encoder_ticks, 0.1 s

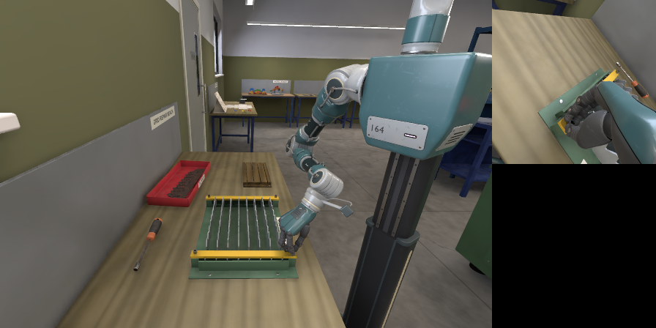R joints -12 41 -53 133 -22 -79 70, 275 -93 60, 0 -1 -100, 100 -10 0, 0, tips 14 38 124, 23 52 125, 6 54 125, -10 43 56, -22 42 51. Torso joints 877. Base. Camera 676 290 553, -48 -79 -38, -86 51 2
1913,2513,1450,3564,1800,1144,2848,0,14,38,124,23,52,125,6,54,125,-10,43,56,-22,42,51,877,0,0,2048

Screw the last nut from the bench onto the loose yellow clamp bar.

1885,2356,1488,3522,1685,950,2968,0,16,50,119,22,47,123,5,50,123,-10,43,56,-22,42,51,877,0,0,2048
